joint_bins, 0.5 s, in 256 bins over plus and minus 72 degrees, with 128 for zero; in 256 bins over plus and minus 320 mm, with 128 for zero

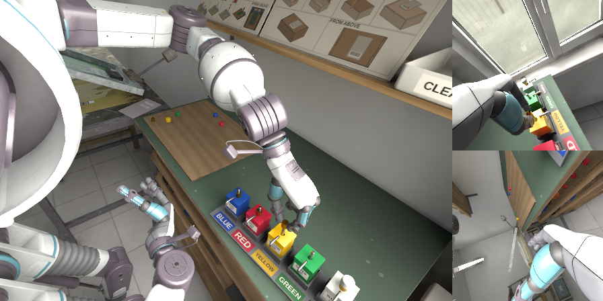R joints -6 44 -32 128 120 -39 37, 224 25 906, -29 82 50, 51 57 -64, 119, tips 21 -14 152, 30 130 154, 6 130 155. L joints 103 12 -102 111 58 -45 32, 480 -280 921, 0 -4 -100, -21 98 -4, 1, tips 22 -43 153, 24 -73 154, 9 -55 79. Torso joints 493. Base. Camera 171 -463 1395, 45 63 -63, 83 -56 3

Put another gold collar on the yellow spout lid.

128 128 128 128 128 128 128 255 128 128 128 128 128 128 128 128 128 126 128 127 127 126 129 128 0 128 128 128 128 128 128 128 128 128 128 128 128 128
